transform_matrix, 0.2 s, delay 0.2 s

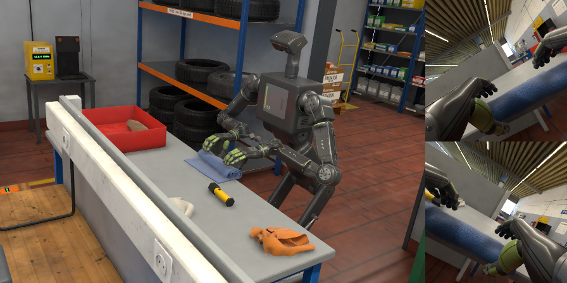R 377 -79 889, 63 18 -76, 77 -1 64, 76, tips 15 1 125, 21 92 125, 4 92 125, -13 93 122, -27 92 108. L 374 71 890, 62 -18 -77, -78 0 -63, 75, tips 15 -2 125, 21 -92 125, 4 -92 125, -12 -92 122, -28 -93 108. Base. Camera 1439 1481 1670, -52 -78 -36, -84 53 8
right matrix: -0.107 0.768 0.631 0.377 0.985 -0.006 0.175 -0.079 0.138 0.640 -0.756 0.889; gripper: 0.076; thumb: 0.015 0.001 0.125; index: 0.021 0.092 0.125; middle: 0.004 0.092 0.125; ring: -0.013 0.093 0.122; little: -0.027 0.092 0.108
left matrix: -0.110 -0.780 0.616 0.374 -0.984 -0.002 -0.178 0.071 0.140 -0.626 -0.767 0.890; gripper: 0.075; thumb: 0.015 -0.002 0.125; index: 0.021 -0.092 0.125; middle: 0.004 -0.092 0.125; ring: -0.012 -0.092 0.122; little: -0.028 -0.093 0.108
base: 0.000 0.000 0.000

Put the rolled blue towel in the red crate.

right matrix: -0.124 0.665 0.737 0.385 0.985 -0.005 0.171 -0.080 0.117 0.747 -0.654 0.877; gripper: 0.079; thumb: 0.016 0.000 0.125; index: 0.021 0.094 0.125; middle: 0.004 0.094 0.125; ring: -0.012 0.094 0.122; little: -0.028 0.095 0.106
left matrix: -0.129 -0.674 0.727 0.382 -0.984 -0.003 -0.177 0.071 0.122 -0.738 -0.663 0.877; gripper: 0.080; thumb: 0.015 0.000 0.124; index: 0.021 -0.094 0.125; middle: 0.004 -0.094 0.125; ring: -0.013 -0.094 0.122; little: -0.028 -0.095 0.107
